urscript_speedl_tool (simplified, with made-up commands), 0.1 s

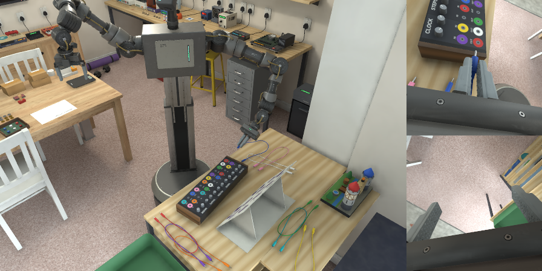R -656 727 1406, 0 100 0, 99 0 11, 110. L 199 1191 1422, -62 57 -54, -71 -12 69, 10. Base. Camera 2115, -1 62 79, 100 2 0

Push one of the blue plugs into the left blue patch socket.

right: speedl(in_tool([0.000, 0.000, 0.000, 0.00, 0.00, 0.00]), a=5)
right: rq_move(0)
left: speedl(in_tool([0.208, -0.005, 0.014, 0.31, 0.23, -1.13]), a=5)
left: rq_move(255)
set_base([0.000, 0.000, 0.00])
